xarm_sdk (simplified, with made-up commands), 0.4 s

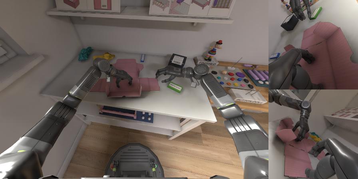R 562 -180 69, 18 52 -84, 28 79 55, 40, tips 15 19 124, 24 74 125, 7 74 125, -10 40 66, -22 39 60. L 553 71 17, 1 0 -100, -35 94 0, 68, tips 16 -7 124, 23 -91 125, 6 -89 125, -10 -41 61, -21 -40 55. Base. Head 0 46. Camera 128 -2 514, 61 0 -79, 0 -100 0
right.set_servo_cartesian([561.6, -179.9, 69.4, 146.7, -0.2, 160.2])
right.set_gripper_position(352)
right.move_thumb(15.3, 19.5, 124.3)
right.move_index(23.9, 74.3, 125.2)
right.move_middle(6.7, 74.1, 125.4)
right.move_ring(-9.9, 40.2, 65.9)
right.move_little(-21.6, 38.9, 59.5)
left.set_servo_cartesian([553.1, 71.3, 16.8, 180.0, 0.4, -159.6])
left.set_gripper_position(601)
left.move_thumb(15.5, -7.0, 124.3)
left.move_index(22.9, -91.0, 125.3)
left.move_middle(6.3, -88.7, 124.5)
left.move_ring(-9.6, -40.8, 61.2)
left.move_little(-21.5, -39.5, 55.1)
base.move(0.0, 0.0, 0.0)
head.move(0.0, 45.7)

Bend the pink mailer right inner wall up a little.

right.set_servo_cartesian([562.8, -183.4, 64.7, 146.9, -0.2, 160.4])
right.move_thumb(15.5, 19.1, 124.5)
right.move_index(23.3, 74.5, 125.0)
right.move_middle(7.2, 74.5, 125.3)
right.move_ring(-9.9, 40.3, 66.0)
right.move_little(-21.4, 38.8, 59.5)
left.set_servo_cartesian([549.6, 74.6, -2.1, 178.7, -0.2, -159.9])
left.set_gripper_position(651)
left.move_thumb(15.5, -3.1, 124.3)
left.move_index(24.0, -91.2, 125.0)
left.move_middle(6.4, -91.8, 125.3)
left.move_ring(-9.6, -40.8, 63.7)
left.move_little(-21.5, -39.5, 57.1)
